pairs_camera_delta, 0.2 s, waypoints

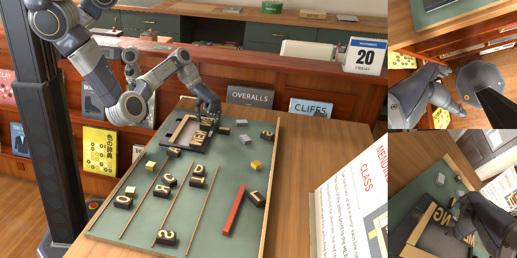R 51 -35 1221, -6 94 33, 97 13 -22, 30, tips 15 15 124, 14 76 126, 6 45 63, -10 42 56, -22 42 51. L -267 -65 1384, -56 79 25, -82 -50 -27, 96, tips 15 12 123, 21 -106 124, 4 -106 125, -13 -107 122, -28 -104 102. Base. Camera 645, 3 -86 -51

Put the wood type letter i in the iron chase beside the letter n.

R: position x=+35 y=+5 z=-17 rotation rx=+6.3 ry=+0.2 rz=-1.8 grip=+1 thumb thumb_x=+0 thumb_y=-1 thumb_z=+0 index index_x=+0 index_y=+2 index_z=+0 middle middle_x=+0 middle_y=-1 middle_z=+6 ring ring_x=+0 ring_y=-1 ring_z=+4 little little_x=+1 little_y=-2 little_z=+5 | L: position x=+0 y=+0 z=+0 rotation rx=+0.1 ry=+0.0 rz=+0.0 | base forward=+0 left=+0 turn_left=+0.0
